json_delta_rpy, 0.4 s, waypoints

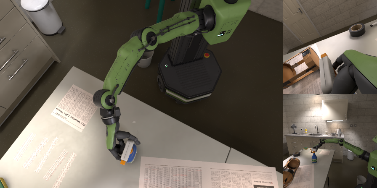R 577 -625 921, 57 61 -55, 57 -78 -26, 41, tips 16 10 124, 17 87 126, 6 44 68, -10 40 60. Camera 654 -601 1681, -35 9 -93, 28 96 -1

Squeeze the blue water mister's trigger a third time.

{"arm": {"position": {"x": 2.5, "y": -3.7, "z": -0.5}, "rotation": {"roll": -0.2, "pitch": -4.2, "yaw": -1.1}, "grip": 0.49, "thumb": {"thumb_x": 1.5, "thumb_y": -5.6, "thumb_z": 0.9}, "index": {"index_x": 0.0, "index_y": 3.6, "index_z": 0.6}, "middle": {"middle_x": 0.0, "middle_y": 0.0, "middle_z": 1.8}, "ring": {"ring_x": 0.0, "ring_y": 0.0, "ring_z": 0.3}}}
